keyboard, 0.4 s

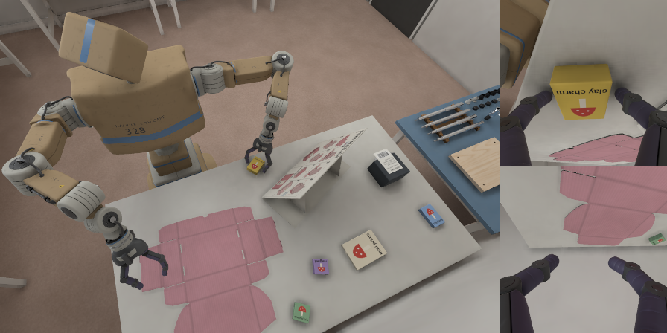R -274 805 61, 37 76 -53, 88 -11 46, 60, tips 0 -38 146, 0 38 146. L 51 1007 562, -23 91 -35, 84 0 -54, 76, tips 0 46 146, 0 -46 146. Base. Camera 1023, 2 88 48, 100 -2 0

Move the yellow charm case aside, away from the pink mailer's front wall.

L> a1 r5 s1 x1
